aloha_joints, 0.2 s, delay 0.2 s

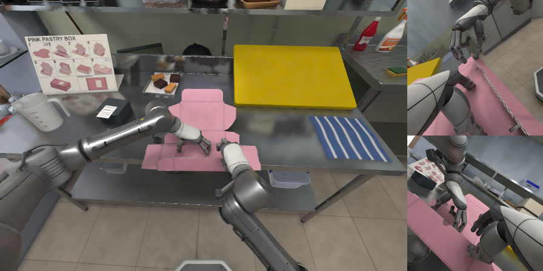R joints -3 13 -42 125 -30 -56 38, 513 -70 921, 52 11 -84, 83 18 53, 30, tips 16 32 132, 25 79 135, 7 79 135, -10 44 71. L joints 46 38 -55 103 77 -61 -31, 574 46 867, 1 -2 -100, 1 100 -2, 104, tips 9 8 133, 26 -112 135, 7 -113 135, -11 -43 71. Torso joints 781. Base. Head 0 49. Camera 128 2 1477, 66 0 -75, 0 -100 0
[0.796, 0.662, -0.958, 1.798, 1.346, -1.066, -0.548, 1.00, 0.009, 0.008, 0.133, 0.026, -0.112, 0.135, 0.007, -0.113, 0.135, -0.011, -0.043, 0.071, -0.047, 0.225, -0.737, 2.186, -0.531, -0.971, 0.660, 0.29, 0.016, 0.032, 0.132, 0.025, 0.079, 0.135, 0.007, 0.079, 0.135, -0.010, 0.044, 0.071, 0.781, 0.000, 0.000, 0.000, 0.001, 0.850]

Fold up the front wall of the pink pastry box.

[0.810, 0.641, -0.992, 1.769, 1.321, -1.094, -0.529, 0.99, 0.010, 0.006, 0.134, 0.026, -0.112, 0.135, 0.007, -0.113, 0.138, -0.011, -0.044, 0.071, -0.164, 0.249, -0.758, 2.248, -0.591, -0.950, 0.665, 0.35, 0.015, 0.026, 0.134, 0.025, 0.078, 0.136, 0.007, 0.078, 0.135, -0.010, 0.044, 0.071, 0.779, 0.000, 0.000, 0.000, 0.004, 0.850]
